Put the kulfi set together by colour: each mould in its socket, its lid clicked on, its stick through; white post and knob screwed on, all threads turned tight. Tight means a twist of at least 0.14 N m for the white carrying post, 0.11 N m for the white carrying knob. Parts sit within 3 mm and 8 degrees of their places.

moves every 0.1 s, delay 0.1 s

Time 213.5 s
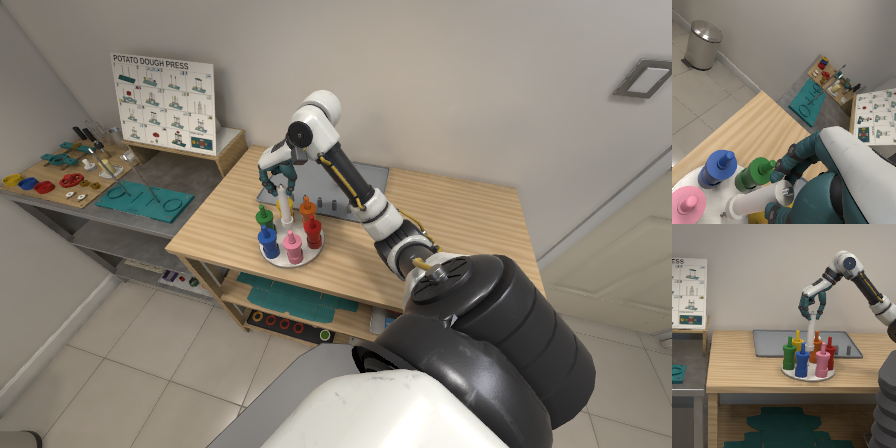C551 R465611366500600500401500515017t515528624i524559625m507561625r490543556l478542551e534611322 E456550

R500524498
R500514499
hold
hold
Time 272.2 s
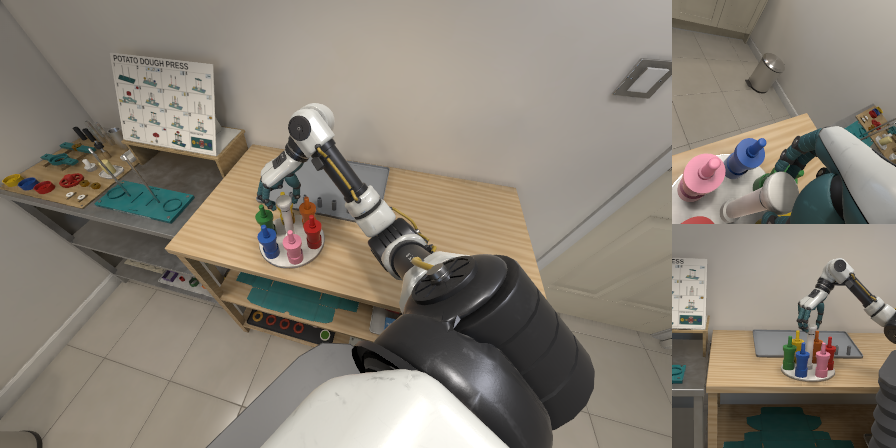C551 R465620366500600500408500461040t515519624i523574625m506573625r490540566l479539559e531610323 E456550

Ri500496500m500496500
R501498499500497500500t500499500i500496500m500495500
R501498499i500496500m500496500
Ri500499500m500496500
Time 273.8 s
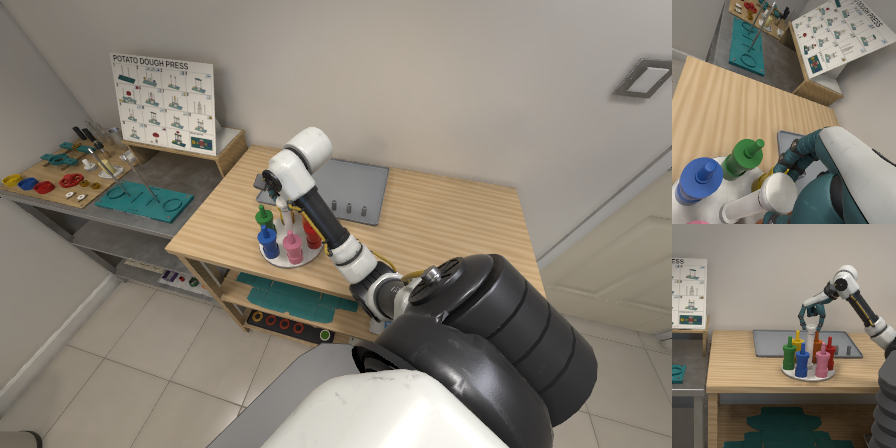C551 R465620367499600500429499570033t513520624i524569625m506567625r490540559l479540553e521624305 E456550

R498498497500549499500t504512498r500501499l500501499
R498499497500552499500
R498499497500556499500
R497498497500558499500r499501499
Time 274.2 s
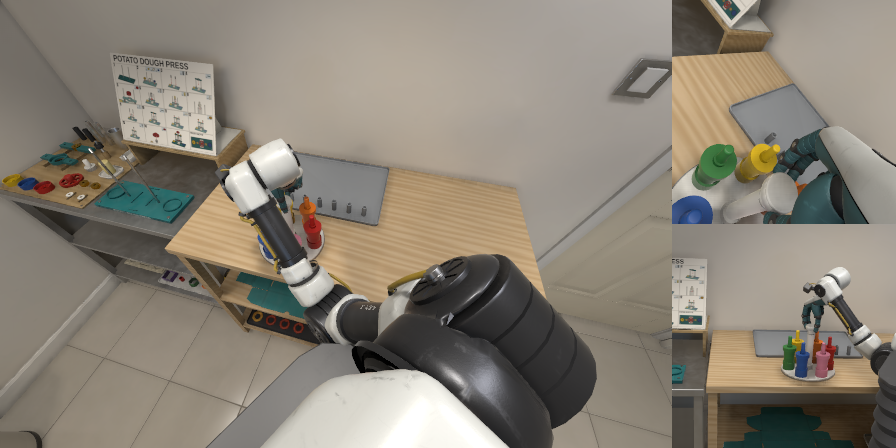C551 R465620367499600500497500600033t513520624i524569625m506568625r490542557l478541551e498625293 E456550

R497498497500558499500t504509498m500495498
R497498498500543499500t502504499i500498499m500497499r500501500
R497499498500521500500t500499500i500501500m500500499r501499501
R497499498500490500500t500497500i500502500m500502500
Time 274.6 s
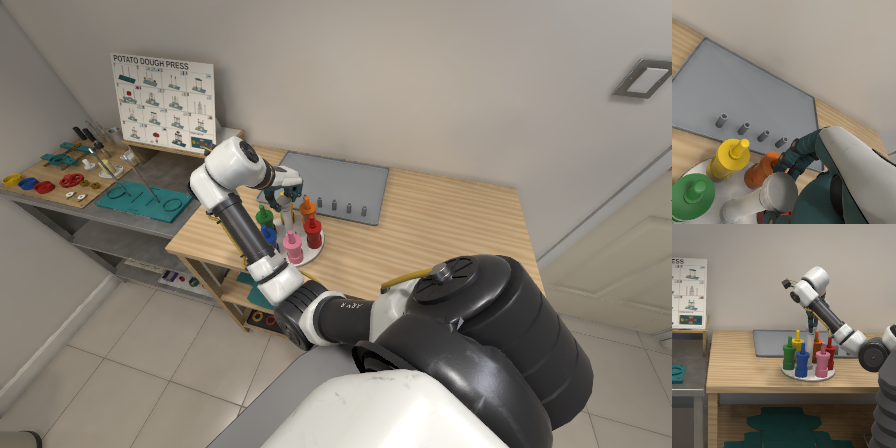C550 R466620367500600500556499583034t513520624i524570626m505569625r490542556l478541551e485619292 E456550

R498499498499463500500t500495500i500504500m500504500
R499499498499447500500t501494500i500508500m500507500r500499502l500499503
R500498498500442500500t501498501i500506500m501507500r500499504
R500498499501444500500i500503500m501504500l501498504
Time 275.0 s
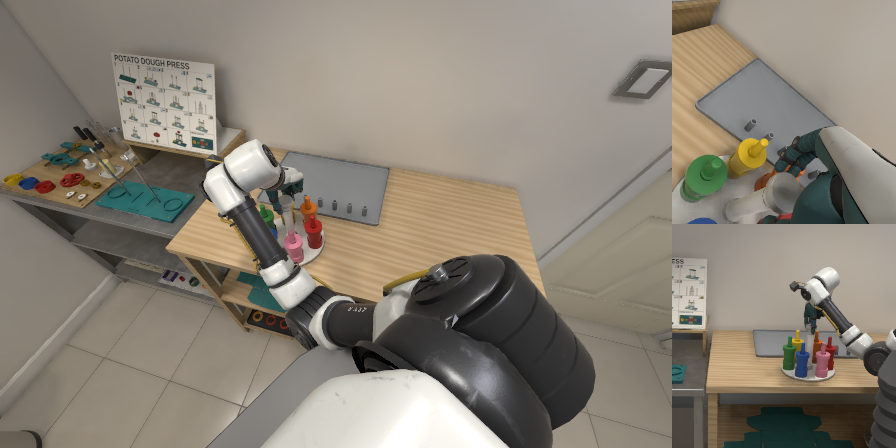C550 R465620367500600499524501597043t513516624i524574626m505574626r491541558l478541552e491622291 E456550

R500498499501447500500t501502500r499501504l501499504
R500498498500449501500m500499500r499501504l500499504
R500498498500451501500r500500504l500500504
R500498498499452500500r500499503l500500502
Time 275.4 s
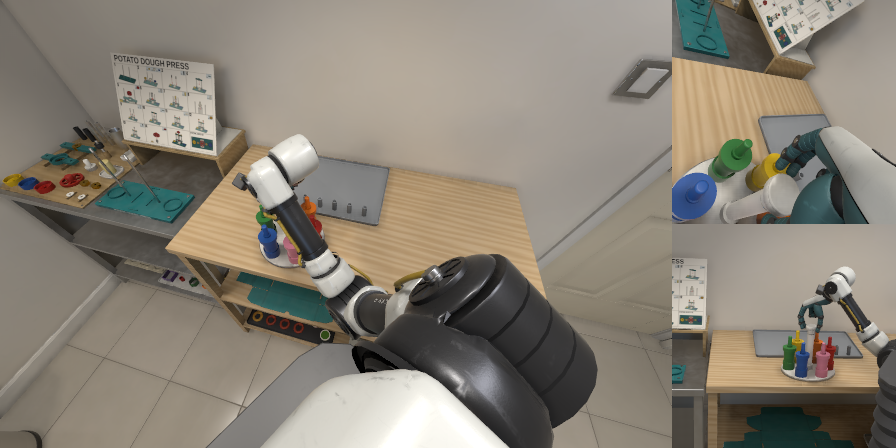C550 R465620367500600501446500584046t515517624i524578626m506578626r490541564l478539558e509626298 E456550

R500498498499451500500
R499498498499450501500
R500498498499448501500
R500498499499445501500t500502500i500497500m500497500
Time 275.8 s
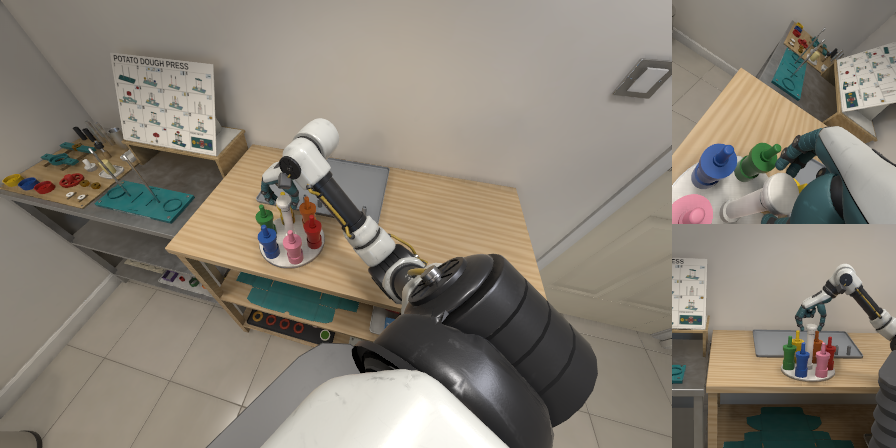C551 R465620367501600501405500532046t515517624i524578626m506578626r490540566l478539559e531619313 E456550

R500498500499443501500t500505500i500495500m500495500
R499498500499443501500i500495500m500495500
R499497499499456501500t500504500i500495500m500495500
R498497499499475501500t500498500i500495500m500495500
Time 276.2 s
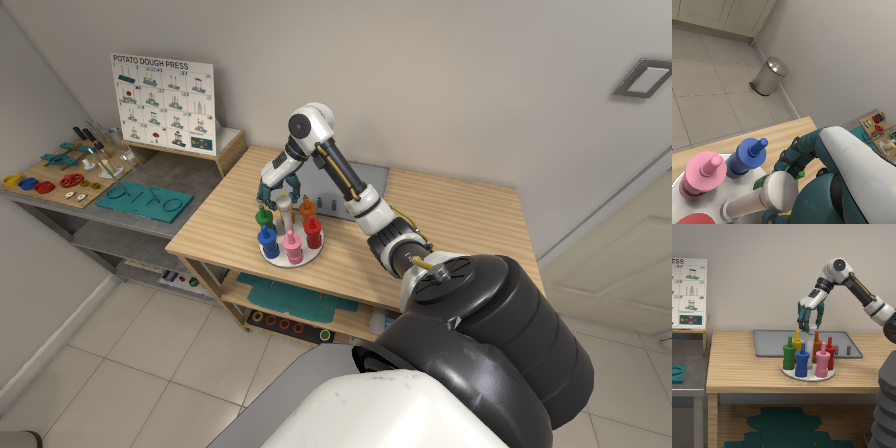C551 R465620367500600500406500467038t515520624i524573626m506573626r490540566l478539559e530610324 E456550

R500498499500491500500i500494500m500495500
Ri500497500m500494500
Ri500500499m500494500
Rt500505499i500497499m500499499
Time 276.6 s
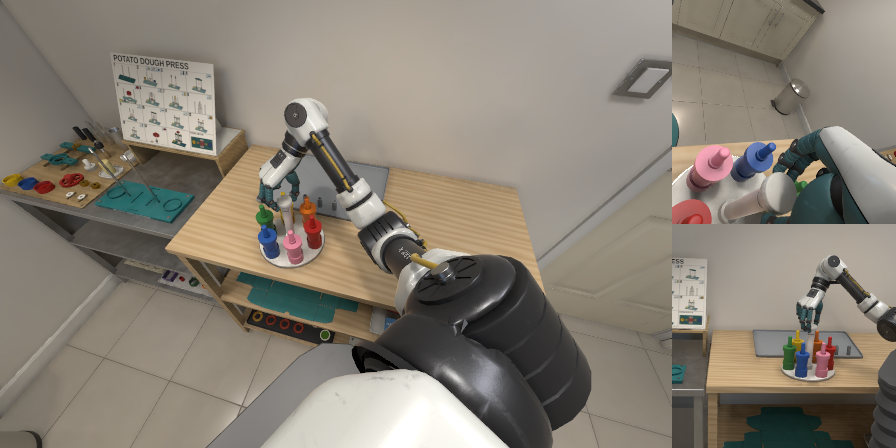C551 R465620367499600500416499446036t515517624i524569626m506567626r490540566l478539559e525607326 E456550

Rt500510499i499495499m500498498r500500498l500500499
R500498499500507500500t500512498i499493499m500496497r500500497l501500497
R500498499500527499500t500508499i499494499m500496498
R500499498500546499500r500500497l501501497
R500498498500557500500t501508499m500496499r500500497
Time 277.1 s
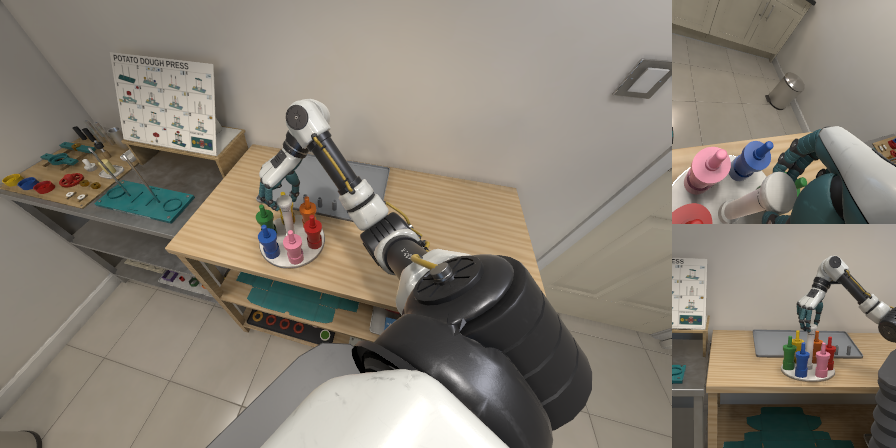C551 R465620367500600500413500451034t515519624i524569625m506568625r490540564l479539557e528609325 E456550

R500498498501557501500t502509499m500495499l500500498
R500498498501555501500t503510499i499494499r500500497l500500498
R499498498501552500500t503511498i499493498m500494498l500500498
R499499498500550500500r500501497l500501498
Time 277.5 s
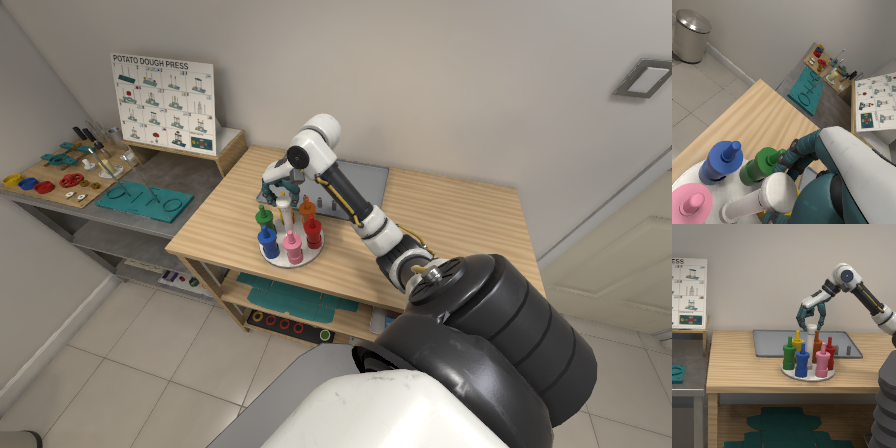C551 R465620367500600500405500531034t514519624i524568626m506568625r490540560l479540554e534617315 E456550

R499498497500548499500l500501498
R499498497500547499500i499494499
R498498497500548499500r500501499l500501499
R498498497500549499500
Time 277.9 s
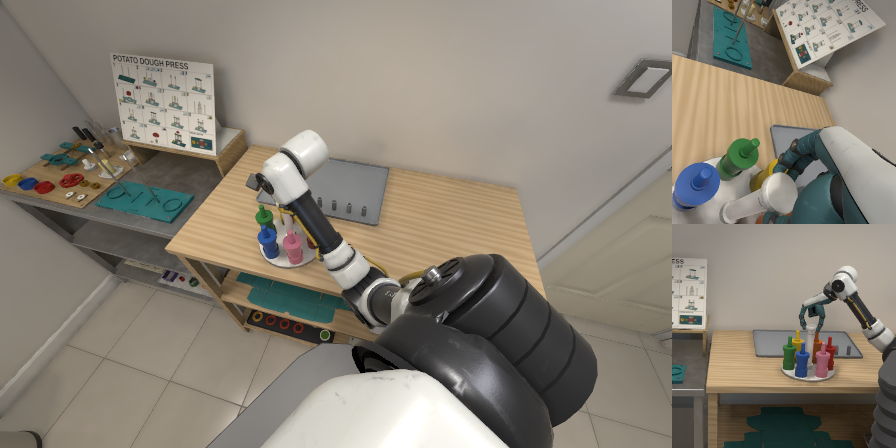C551 R465620367499600500444499583033t514519624i524568625m506568625r490541557l478541552e514626301 E456550

R498498497500552499500
R498499497500556499500t505511498m500494498r499501499
R497498497499558499500
R497498497499555499500t504508499i499495499m500495499
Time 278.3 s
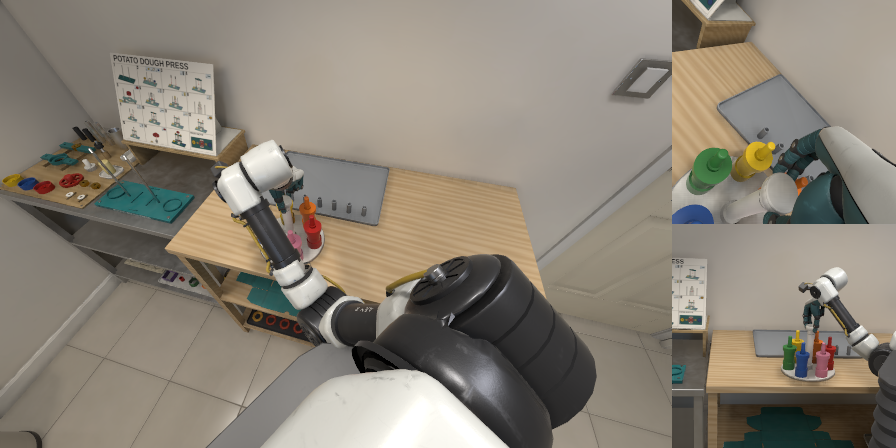C551 R466620367499600500511500599033t514520624i524568626m506568625r490542557l478542551e493624291 E456550

R497498497500538499500t501502500i500498500m500498500r501500500
R497499498500516499500t499498500i500501500m500501500
R497499498499484500500t499496500i500503500m500503500
R498499498499459500500t500494500i500505500m500504499
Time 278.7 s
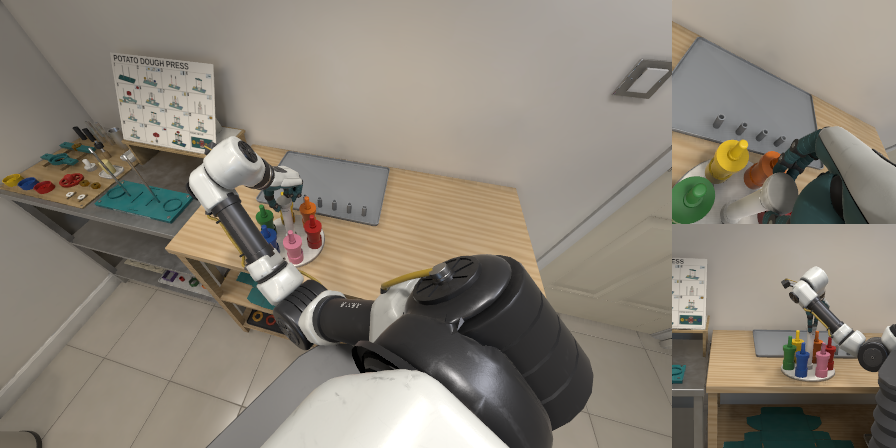C551 R466620367500600501559499581035t514520624i524569626m506569626r490542556l478542551e485618292 E456550

R499499497500444500500t501496500i500508499m500507499r500499504l501498502
R500498498500441500500t501500500i500506499m500507499r499499504l500499503
R500498499500444500500i500503500m500504500r499499507l500498506
R500498499500447500500m500501500
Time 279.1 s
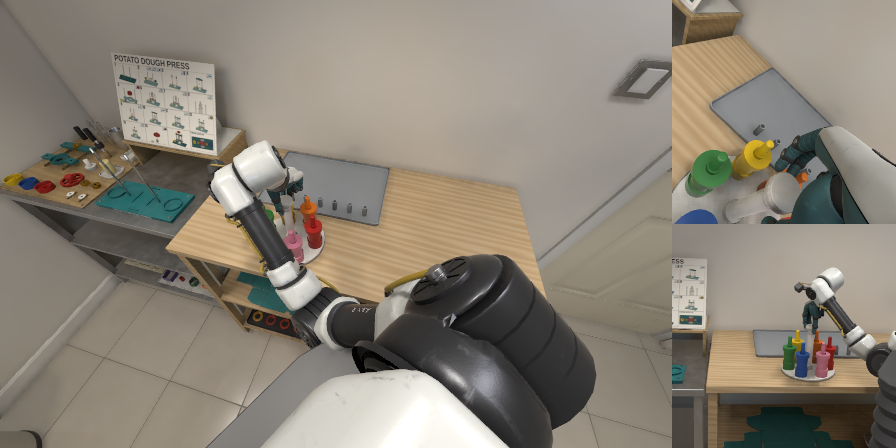C550 R465620367500600500500500600047t514515624i524577625m506577625r491541559l479540553e495624292 E456550

R499499498500449500500m500499500r500500504l500500503
R499498498500450500500t501500500r500500502l501500502
R500498498500451501500m500499500r500500502
R500498498499451501500
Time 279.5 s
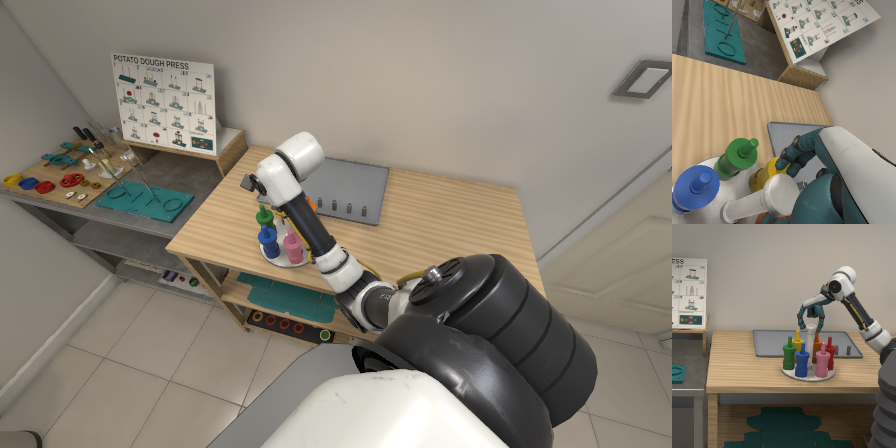C550 R465620367501600501442500582047t514516624i524578626m506578625r490541564l478540558e516625303 E456550

R500499498499450500500l500500501
R499498499499447500500
R499498499499443501500t500504500i500494499m500495500
R500498500499442501500
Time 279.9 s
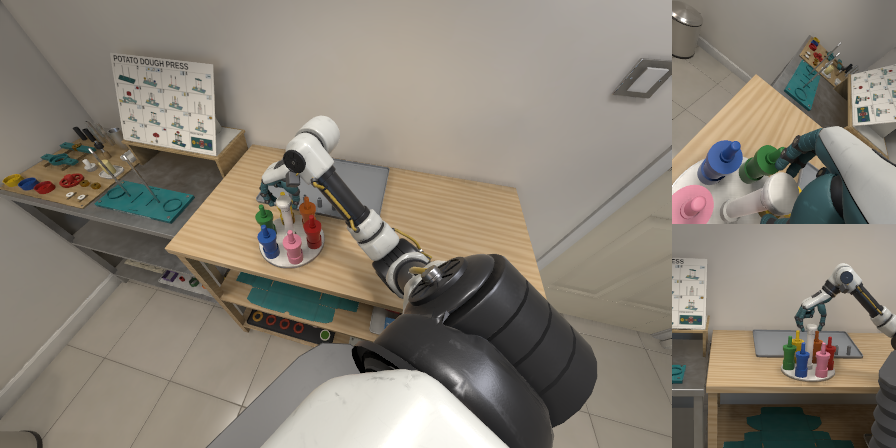C551 R465620366501600501402501518046t515516624i524578626m506578625r490541566l479539559e534616317 E456550

R500498500499445501500t500504500i500495500m500495500
R499497499499462501500t500499500i500496500m500495500
R499497499499481500500i500496500m500495500
Rt499499500i500495500m500495500
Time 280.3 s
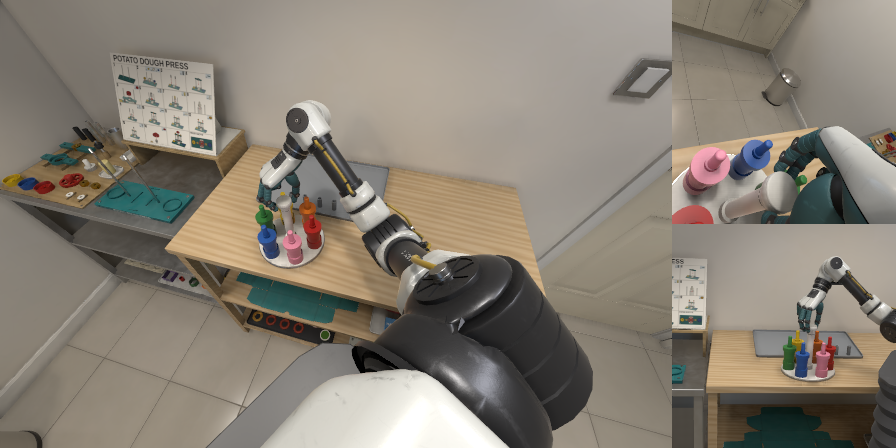C551 R465620366500600501411500455038t516519624i524572625m506572625r490541566l479539559e526608325 E456550

Ri500501500m500495500
R501499498500500500500i500501500m500495500
R501499499t500505499i500498499m500499499
Rt500509499i499495499m500497498r500500498l500500498
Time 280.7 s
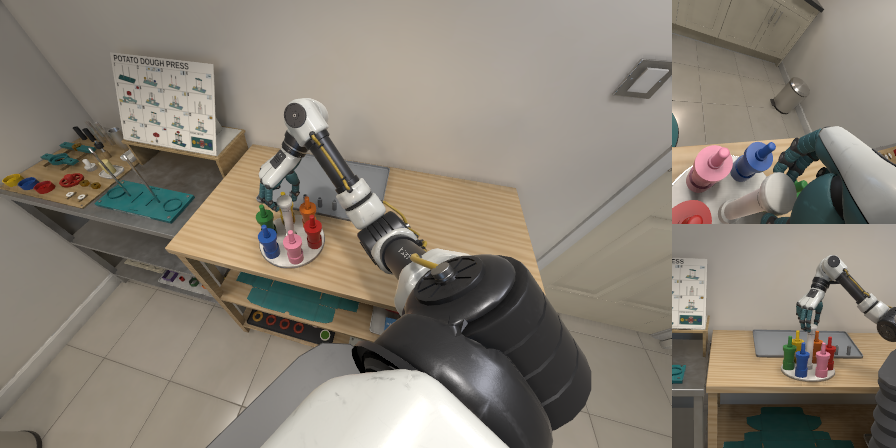C551 R465620367500600500415500447037t515517624i524570625m506567626r490541566l479539559e525608326 E456550

R500499499500512500500t501512499i499493499m500495498r500500497l501500497
R500498499500533500500t500507500i499496500m500496499
R500498498500550500500t500507499r500500497l501501497
R501499498500557500500t501508499i499496499m500496499r500500497
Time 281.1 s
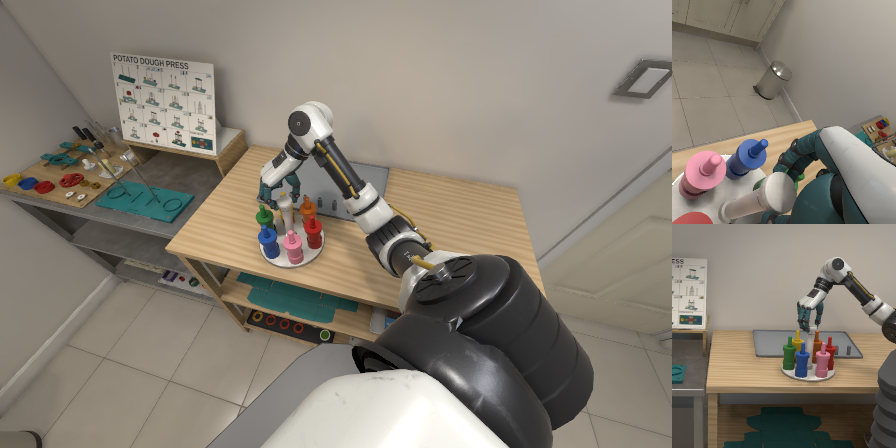C551 R465620367500600500404500471034t515519624i524569626m506567625r490540563l479539557e530609324 E456550

R500499498500557500500t501509499i499494499m500494498l500500498
R499499498500555500500t502510498r500500497l500500498
R499499498501553500500l500500498
R499499497501550500500t503510498r500501497l500501498
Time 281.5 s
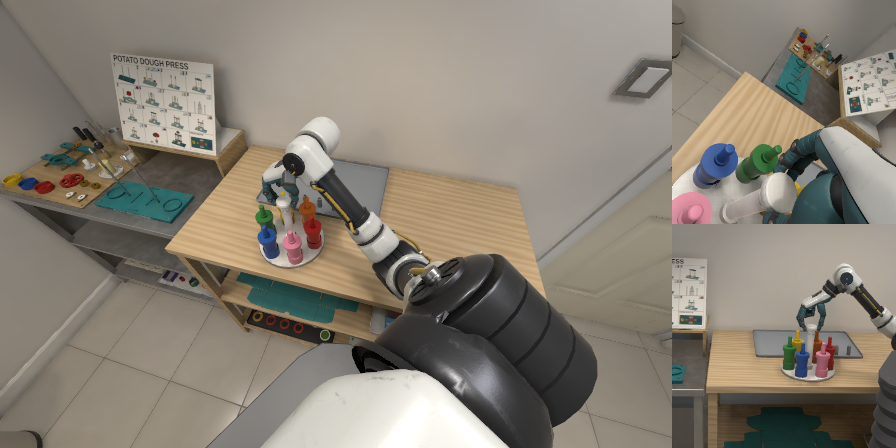C551 R465620367500600500410500544034t514519624i523568626m506567625r490540560l479540554e533618314 E456550

R499498497500548500500
R499498497500548499500
R499499497500549499500r500501498l500501499
R498499497500550499500
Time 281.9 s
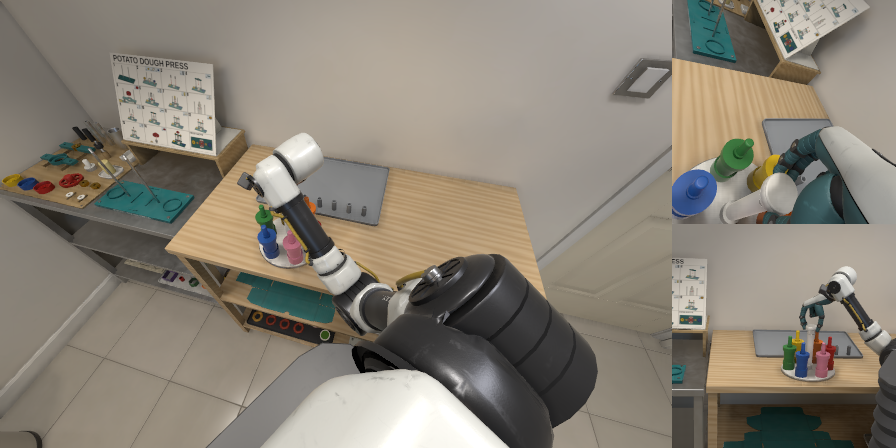C551 R465620367499600500448499586033t514519624i523568626m506567625r490541558l478541552e512626300 E456550

R498498497500554499500
R498498497499557499500
R497499497500558499500
R497499497500551499500t502506500i500496499m500496499r500501500
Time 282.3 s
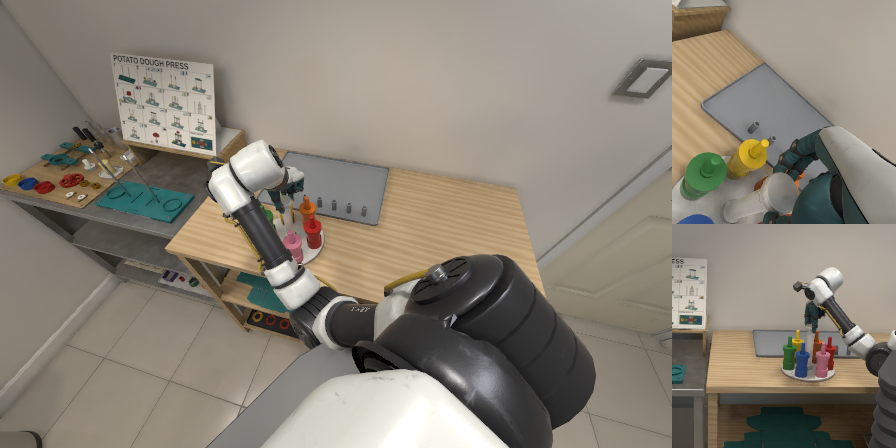C551 R466620367499600500526500596033t514520624i523569626m506568625r490542556l478542551e492623291 E456550

R497499497500532499500t500501500i500499500m500499500r500501500
R497499498500506500500t500498500i500501500m500501500r500499500
R497499498499476500500t500495500i500503500m500503500r500499500
R498499498499454500500t501493500i500509499m500508499r500499501l500499501
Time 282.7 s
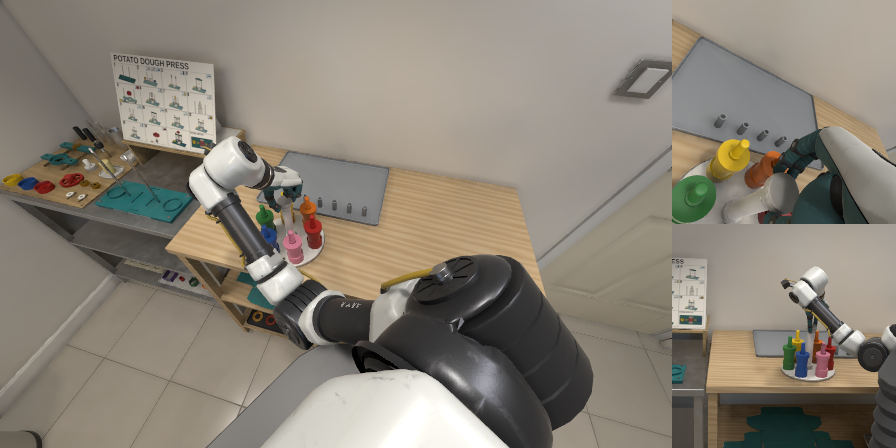C551 R466620367500600501558499581036t513519624i524570626m506570626r490542556l478542551e485618292 E456550

R500499498500443500500t501497500i500509499m500507499r500500504l500500503
R501498498501442500500t501500500i500505500r500499503l501498505
R500498498501445500500t501502500m500501500r500499506l500499503
R500497499500447501500i500499500l501498504
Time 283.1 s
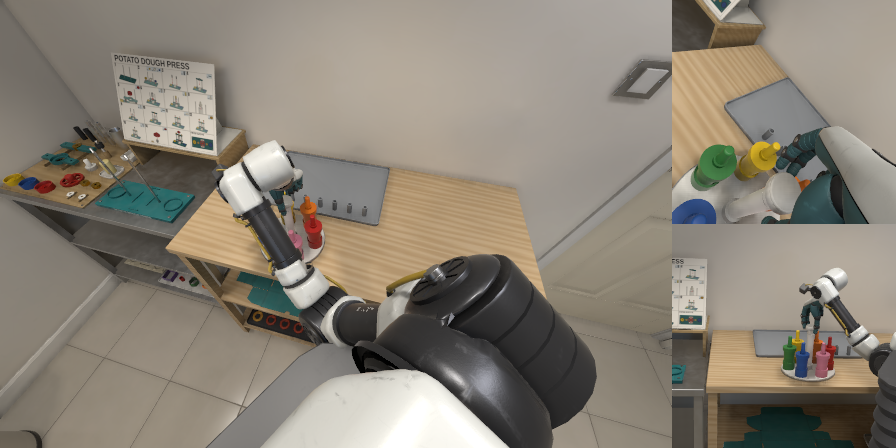C550 R465620367501600500486500599048t514515624i524579625m506579625r490541560l479540555e496625292 E456550

R500498499500449501500i500499500m500499500r500500504
R500498498500450500500i500499500l501499503
R499498498500451500500r500500502l500500502
R499498498499450501500
